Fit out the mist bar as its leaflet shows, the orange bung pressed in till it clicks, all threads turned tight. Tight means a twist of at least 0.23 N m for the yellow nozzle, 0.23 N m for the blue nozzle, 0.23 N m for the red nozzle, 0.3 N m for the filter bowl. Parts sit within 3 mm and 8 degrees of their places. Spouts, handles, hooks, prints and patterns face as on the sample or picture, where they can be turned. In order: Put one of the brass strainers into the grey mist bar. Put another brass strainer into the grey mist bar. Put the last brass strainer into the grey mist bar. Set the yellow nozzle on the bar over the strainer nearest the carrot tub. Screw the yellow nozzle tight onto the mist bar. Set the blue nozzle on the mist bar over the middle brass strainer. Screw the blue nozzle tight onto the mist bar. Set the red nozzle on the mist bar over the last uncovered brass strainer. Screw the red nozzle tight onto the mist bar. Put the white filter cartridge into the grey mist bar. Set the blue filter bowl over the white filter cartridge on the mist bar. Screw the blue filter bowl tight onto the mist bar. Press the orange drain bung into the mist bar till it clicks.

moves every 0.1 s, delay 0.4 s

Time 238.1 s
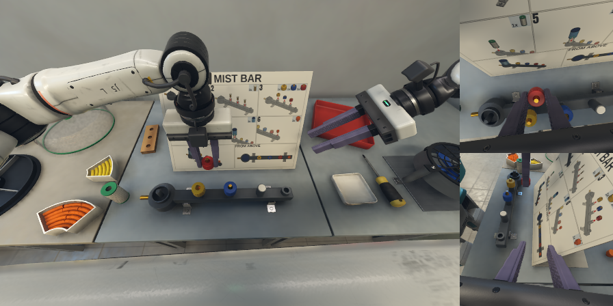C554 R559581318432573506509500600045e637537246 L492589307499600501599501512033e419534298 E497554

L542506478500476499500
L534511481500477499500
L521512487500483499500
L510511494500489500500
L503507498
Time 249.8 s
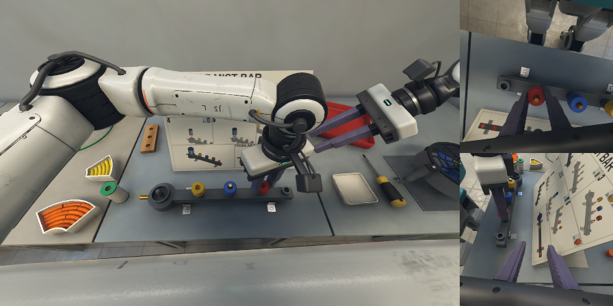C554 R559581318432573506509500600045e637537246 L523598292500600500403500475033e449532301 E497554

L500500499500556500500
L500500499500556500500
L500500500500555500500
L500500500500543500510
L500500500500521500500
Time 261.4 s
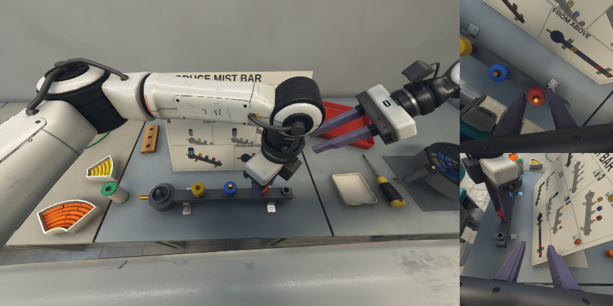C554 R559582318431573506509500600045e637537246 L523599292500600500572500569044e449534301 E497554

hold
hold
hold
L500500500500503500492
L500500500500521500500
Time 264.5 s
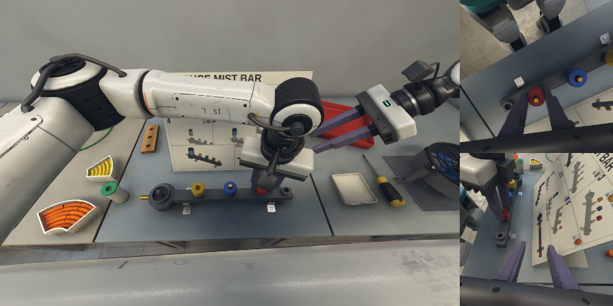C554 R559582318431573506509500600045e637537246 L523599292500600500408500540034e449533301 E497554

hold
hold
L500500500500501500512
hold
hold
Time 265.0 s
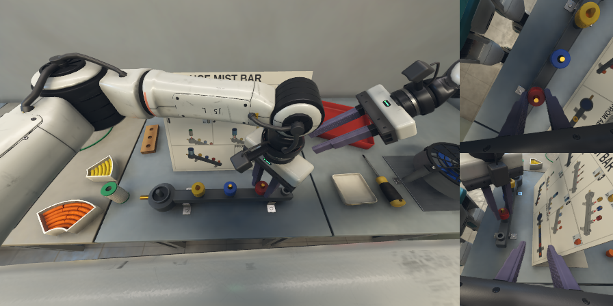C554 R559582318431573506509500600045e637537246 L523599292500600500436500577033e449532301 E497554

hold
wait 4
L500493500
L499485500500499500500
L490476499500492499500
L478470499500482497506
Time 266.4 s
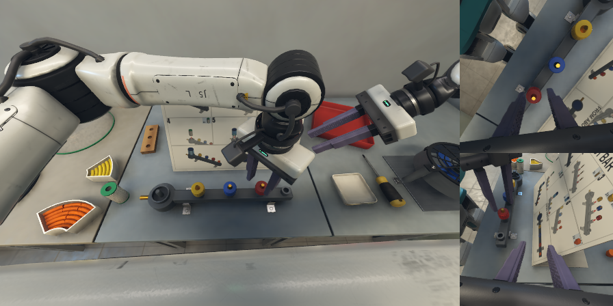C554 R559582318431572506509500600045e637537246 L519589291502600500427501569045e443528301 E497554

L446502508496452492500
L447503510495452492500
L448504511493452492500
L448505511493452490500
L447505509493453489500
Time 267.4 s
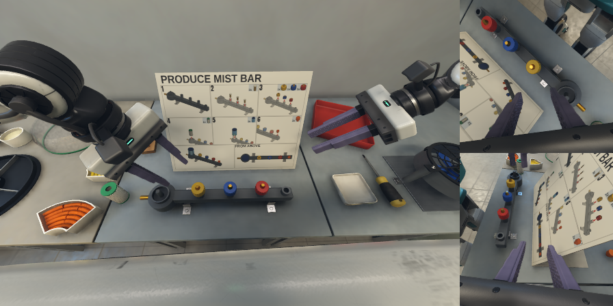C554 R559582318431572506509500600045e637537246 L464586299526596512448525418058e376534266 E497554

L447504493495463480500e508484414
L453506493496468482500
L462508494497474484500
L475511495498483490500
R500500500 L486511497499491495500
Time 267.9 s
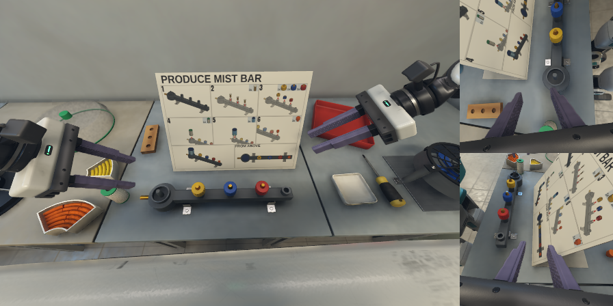C554 R559582318431572506509500600045e637537246 L432588298542586531536516408058e365529209 E497554

L495507499499497498500
L498503500
hold
hold
L501507500
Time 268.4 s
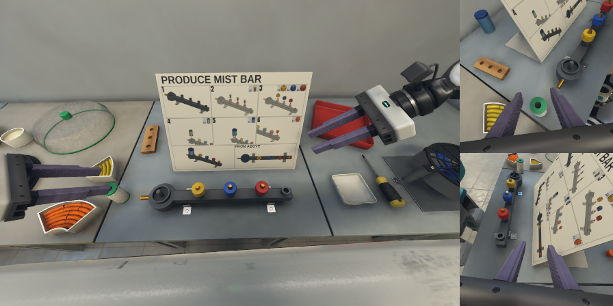C554 R559582318431573506509500600045e637537246 L418592295546578543567501426058e369526195 E497554

L501515500
L500521500
L500524500
L500522500
L500517500
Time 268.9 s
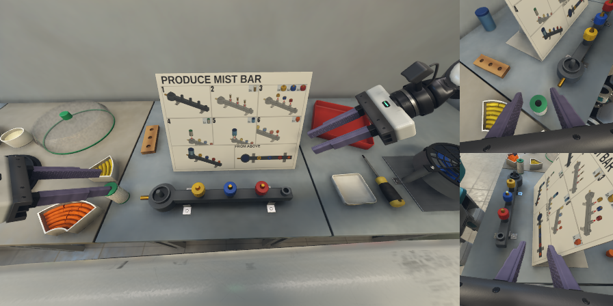C554 R559582318431573506509500600045e637537246 L417595295546578543568500426058e369526196 E497554

L500509500
hold
hold
L500500500500500500476
hold
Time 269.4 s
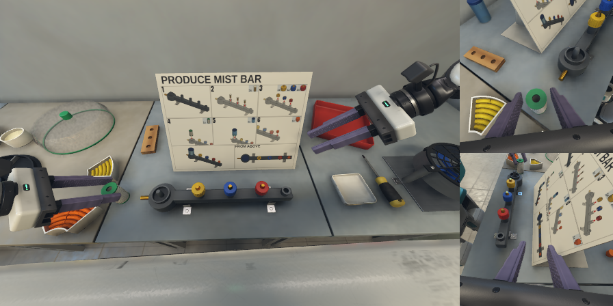C554 R559582318432573506509500600045e637537246 L417605295547578543568500426058e368526199 E497554

hold
hold
hold
hold
hold
L500499500500500500497
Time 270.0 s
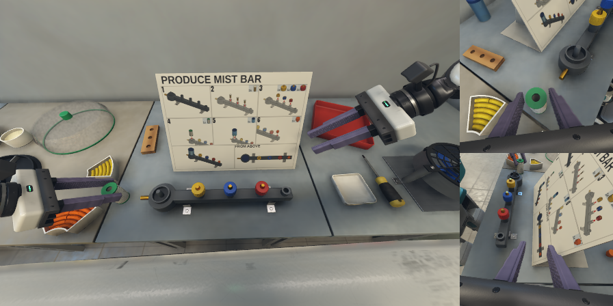C554 R559582318431573506509500600045e637537246 L417606295546578543568500426041e367526199 E497554

hold
L500500500500500500497
L500500500500500500497
L500499500500500500497
L500493500500500500497
L503485500500501500497e502504496
L514475499500508501497
L526467498500517501497
L535463496500524501497
L539461496500527501497
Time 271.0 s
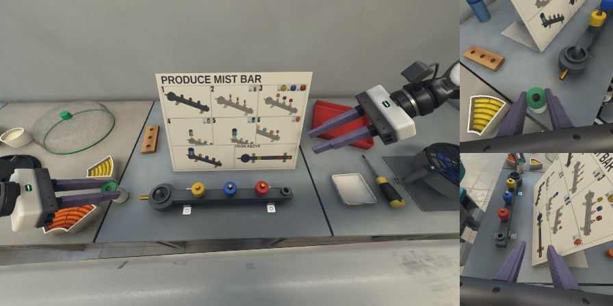C554 R559582318432573506509500600045e637537246 L417605295546578543568500426037e368526199 E497554

L542462495500527500497
L545467495500526499497
L546480494499523499497
L544494494499519498497
L530505497500512498500
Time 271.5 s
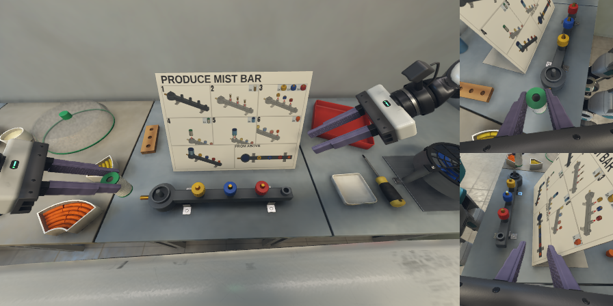C554 R559582318432573506509500600045e637537246 L434585294557579523536501407037e364530212 E497554

L514511499500506498500
L504509499500502499500
hold
hold
hold
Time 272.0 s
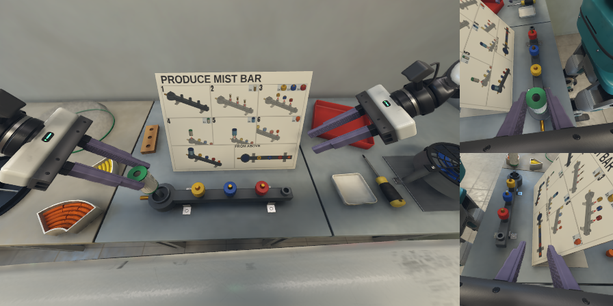C554 R559582318432573506509500600045e637537246 L453579291562578502503500400037e363533232 E497554

L500504500
L500510500
L500514500
L499515501
L499516500
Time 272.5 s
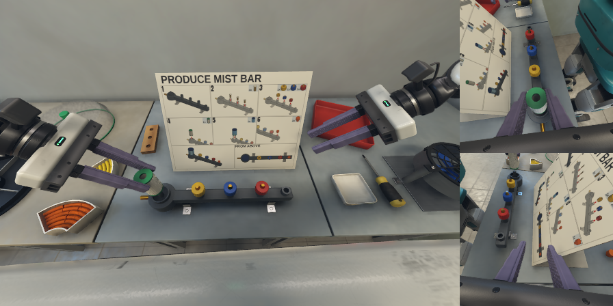C554 R559582318431573506509500600045e637537246 L455581291563578501501500400037e364533233 E497554

L500515500
L500513500
L500511500
L500506500500500500497
L500502500500500500497
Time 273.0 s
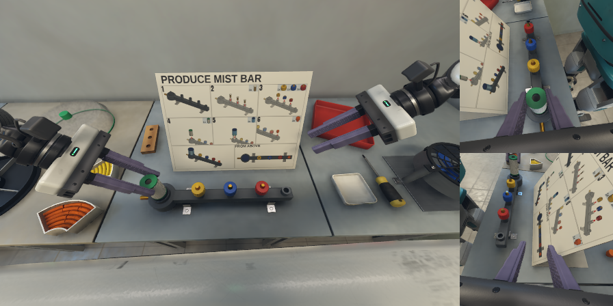C554 R559582318432573506509500600045e637537246 L454590291563578501501500400037e364535232 E497554

L500500500500500500497
L500500500500500500497
L500499500500500500497
L500499500500500500497
L500500500500500500497
L500500500500500500497
L500500500500500500497
L500500500500500500513
hold
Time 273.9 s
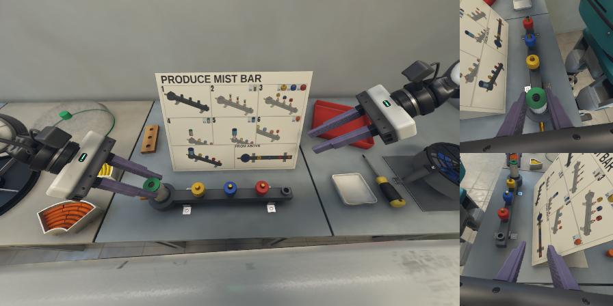C554 R559582318431573506509500600045e637537246 L454593291563578501501500400037e364535233 E497554

hold
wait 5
L500493500
L499486502500499500504
L496479511
L493475522501498499511
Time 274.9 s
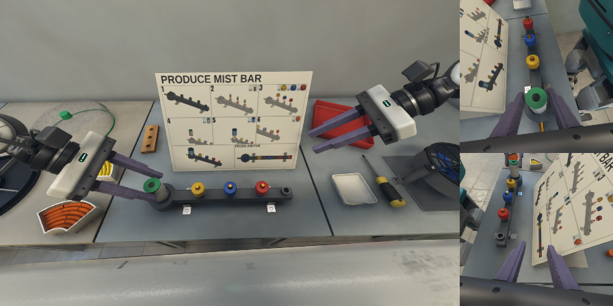C554 R559582318431573506509500600045e637537246 L454593291563578501501500400050e364535233 E497554

L488481536502497499500
L485490546502496498517e503500522
L484497551502495498500e504499524
L484500552502495498505
L484503552503495498500
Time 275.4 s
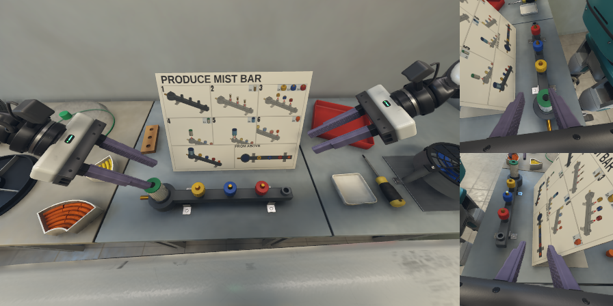C554 R559582318431573506509500600045e637537246 L452583297564577503504501400060e364534235 E497554

L486505552503495498504
L487507552503495498500
L489508552503495498500
L492510553503495498500
L495511553502495498503
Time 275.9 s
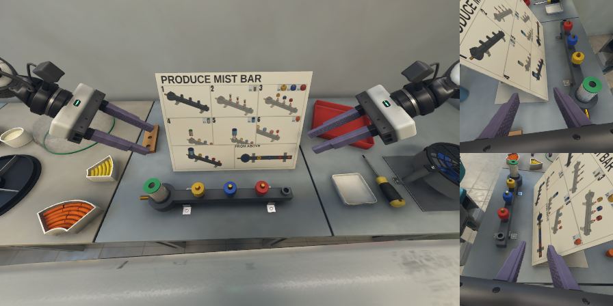C554 R559582318432573506509500600045e637537246 L443583328566574512513504401076e368536251 E497554

L499510554502493498500
L504509554502491498500e524503533
L509507554502489498500e526502532
L514503554502486498500
L520501552500483497500
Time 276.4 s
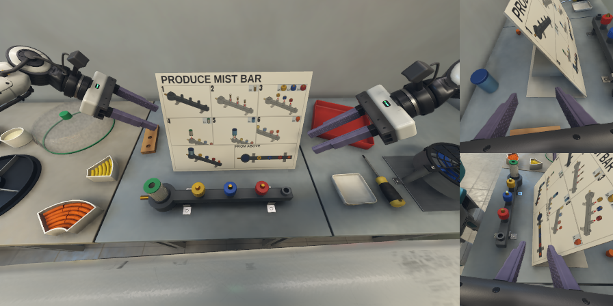C554 R559582318432573506509500600045e637537246 L440588357569570520522507403079e378541269 E497554

L524497551500481497500
L527495549500479497500
L528494547500478496500
L527497542500479496500
L525500536500481496500
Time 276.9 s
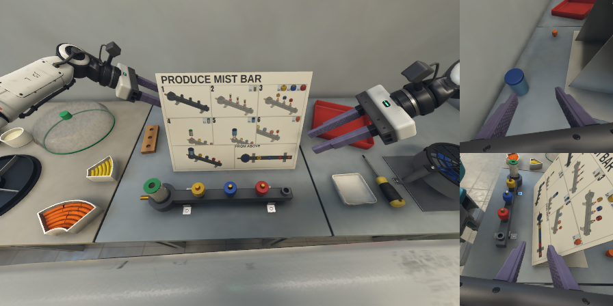C554 R559582318432573506509500600045e637537246 L448589382565567535543505410079e391542282 E497554

L517504524500486497500
L509508512500492499500
L503506504
L501503501
hold
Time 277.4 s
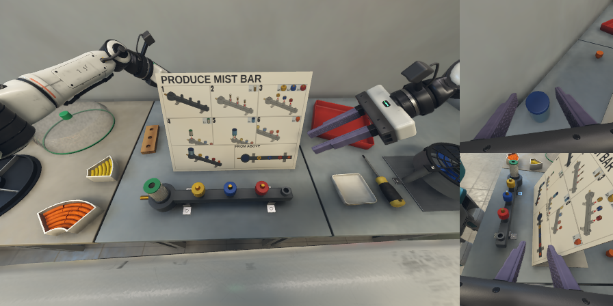C554 R559582318432573506509500600045e637537246 L462588405553563557573500432079e407540294 E497554

hold
L500507500
L500515500
L500522500
L500524501
L500522500
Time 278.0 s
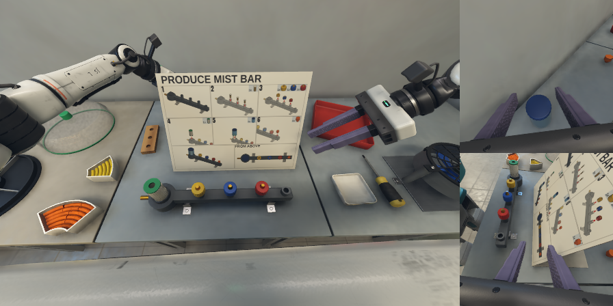C554 R559582318431573506509500600045e637537246 L463590406551563558575500434079e409541294 E497554

L500517500
L500509500
hold
hold
L500500500500500500477
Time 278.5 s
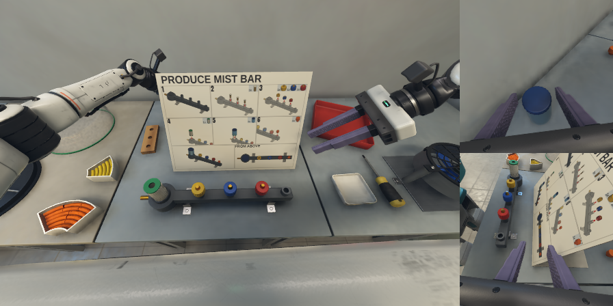C554 R559582318432573506509500600045e637537246 L463601406551563558575500434079e411548294 E497554

hold
hold
hold
hold
hold
L500500500500500500496
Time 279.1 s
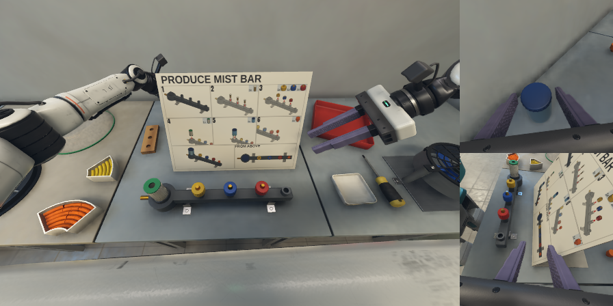C554 R559582318431573506509500600045e637537246 L463603406551563558575500434078e412548294 E497554

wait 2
L500494499
L498487496500501500500
L492481485500506500500
L485480471500511500500
L480482461501514500500
L477485455501516501500
L477487452500516501500
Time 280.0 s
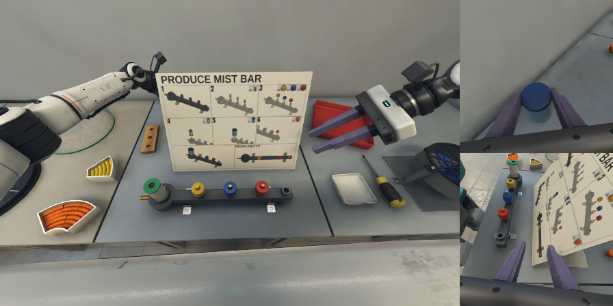C554 R559582318431573506509500600045e637537246 L463600405551563558575500434059e410547294 E497554

L478488451500516501500
L479489450500516501500e472494474
L479488450500515501500e474492473
L481485450500514501500
L483484450500514501500
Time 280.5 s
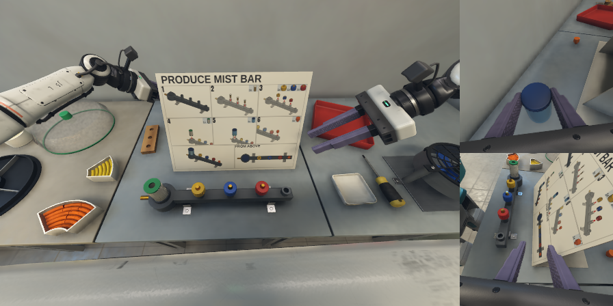C554 R559582318431573506509500600045e637537246 L452592385563564545557502418059e391544282 E497554

L487483449499513501500
L491481449499512501500
L496480448499511500500
L501480448499511500500
L506481448499511500500
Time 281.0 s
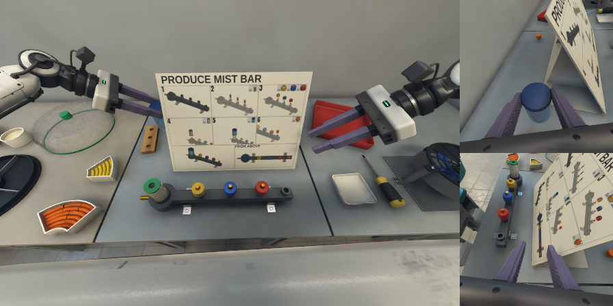C554 R559582318431573506509500600045e637537246 L440584356571565526531504405059e374540263 E497554

L510481449499512499500
L514483449499512499500
L517484449499512498500
L520486449498512498500
L521489449498513498500
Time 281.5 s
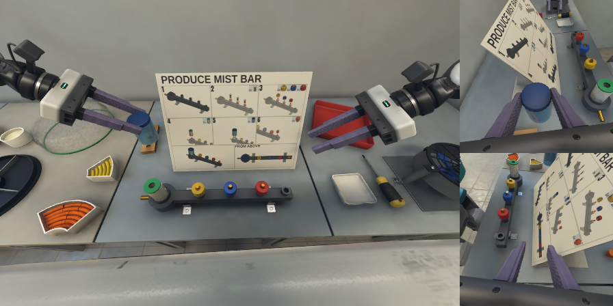C554 R559582318431573506509500600045e637537246 L439575331574566513514503401059e368537251 E497554

L520494453498512498500
L518499459498511497500
L513504472499508498500
L507507485
L503505495
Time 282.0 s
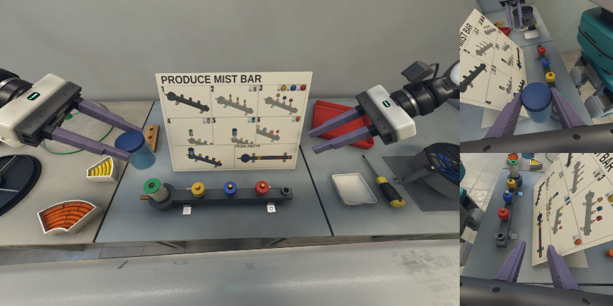C554 R559582318431573506509500600045e637537246 L449567301576565493490501401059e364535238 E497554

L501502499
L500500500500501500500
hold
hold
L500505501
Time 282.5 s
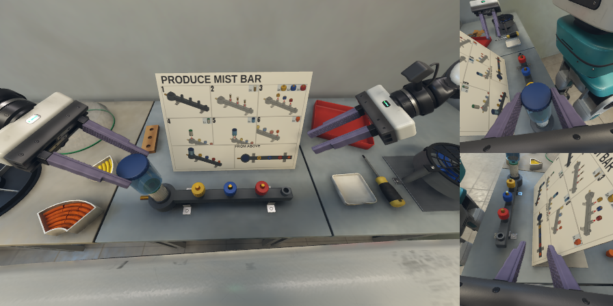C554 R559582318431573506509500600045e637537246 L454569290576563486481500402059e364535236 E497554

L500511501
L500516500500499500500
L500518500
L500518500500499500500
L499519500
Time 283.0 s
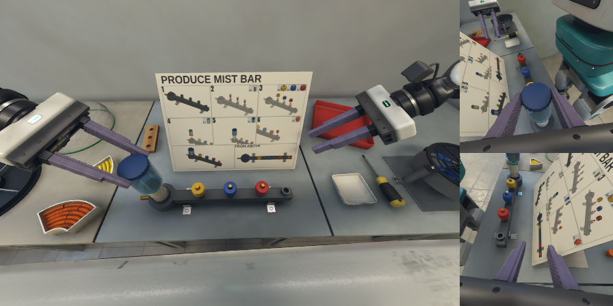C554 R559582318431573506509500600045e637537246 L454570290576563485480500402059e364535236 E497554

L499519500500499500500
L500518500500498500500
L500515500500495500500
L500512501500492500500
L500508501500491500500
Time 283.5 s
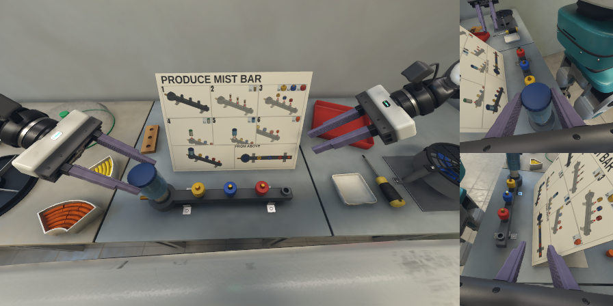C554 R559582318431573506509500600045e637537246 L454581290576563486482500402059e364536235 E497554

L500505500500491500500
L500504500500492500500
L500505500500494500500
L500503500500496500500
hold
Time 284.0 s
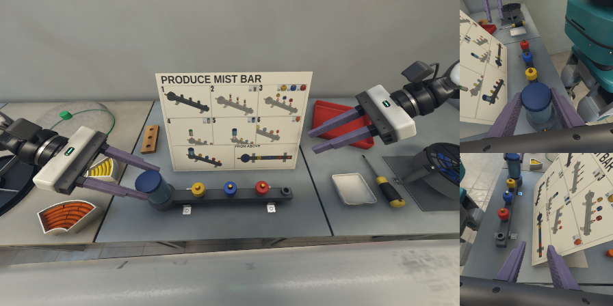C554 R559582318431573506509500600045e637537246 L454587291578563494492500400059e364536231 E497554

hold
hold
L501503500500501500517
hold
hold
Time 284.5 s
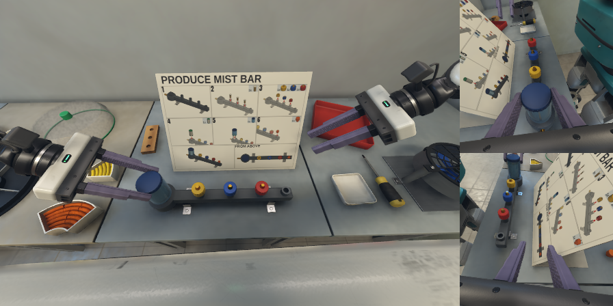C554 R559582318431573506509500600045e637537246 L454588291578563502502500400059e363534226 E497554

hold
L500500500
hold
hold
hold
L500500501496495503500
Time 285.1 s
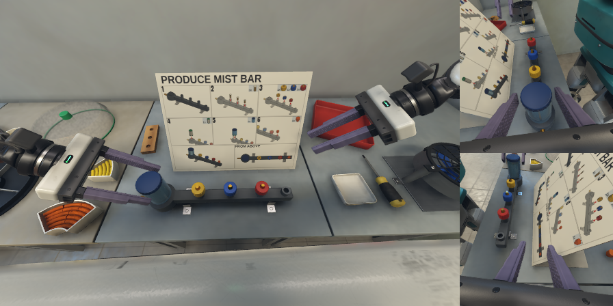C554 R559582318431573506509500600045e637537246 L454589291578563501501500400076e363534226 E497554

L499501501491489506500
L499502501486483511500
L498503501482477515500
L498503501481473516500
L498502501481472515500
Re501500500 L498502501481470515500e503501528
L498503500482467516500
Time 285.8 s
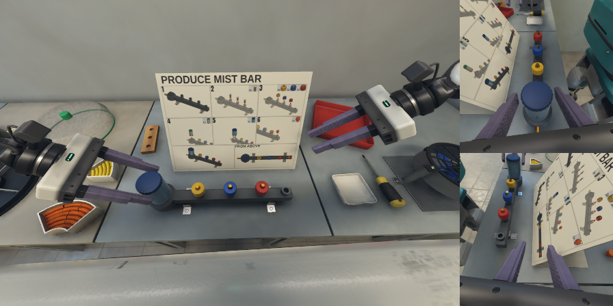C554 R559582318432573506509500600045e637537246 L454589291571570504516489402076e363534227 E497554

L497502500483463515500
L497501500484459514500
L498500500485456512500e513498540
L499500500487455511500
L499500499489454509500
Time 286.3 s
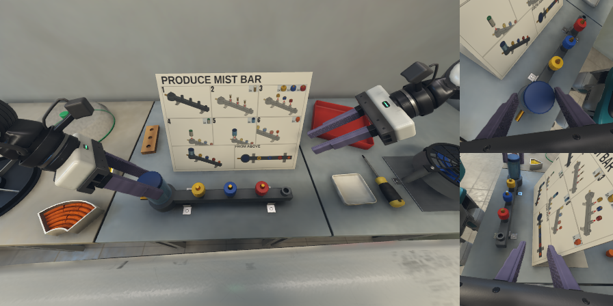C554 R559582318432573506509500600045e637537246 L453591291543590508569473433076e365535240 E497554

L500500499491453507500e513494527
L500500499492453505500
L500500499493453504500
L500500499494453503500
Re501500500 L501499499496453503500e508494513
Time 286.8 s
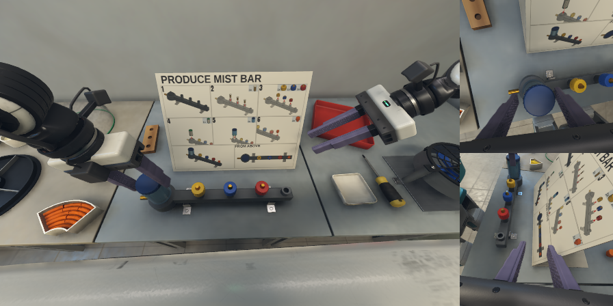C554 R559582318432573506509500600045e637537246 L452590291516599507598484511076e372534259 E497554

L501499499497454503500
L501499500497457502500
L501500500497467501500
L501500499498479501500
hold
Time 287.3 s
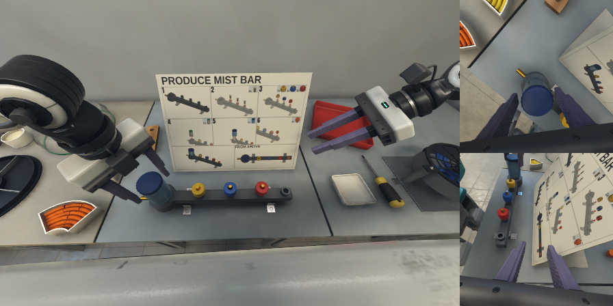C554 R559582318432573506509500600045e637537246 L452591291502600503546496589076e378531270 E497554

L500500500500497500500
hold
hold
L500500500500501500479
hold
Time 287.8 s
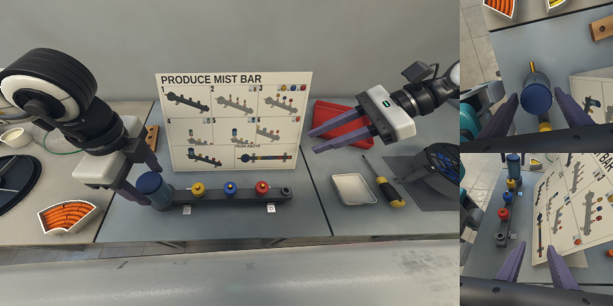C554 R559582318431573506509500600045e637537246 L452590291500600500505500600076e380531272 E497554

hold
hold
hold
hold
L500500500500504500500
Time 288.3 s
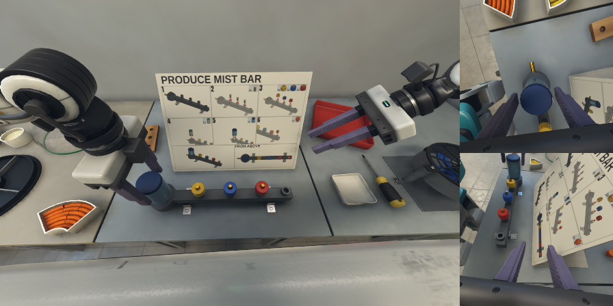C554 R559582318431573506509500600045e637537246 L452590291500600500505500600076e380531272 E497554

L500500500500523500500
L500500500500544500500
L500500500500553500500e500500500
L500500500500555500500
L500500500500556500500
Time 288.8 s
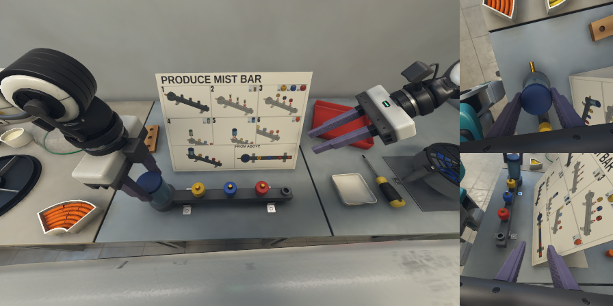C554 R559582318431573506509500600045e637537246 L452590291500600500507500600059e380531272 E497554

L500500500500556500500
L500500500500555500500
L500500500500555500500e500501501
L500500500500556500500
L500500500500556500500
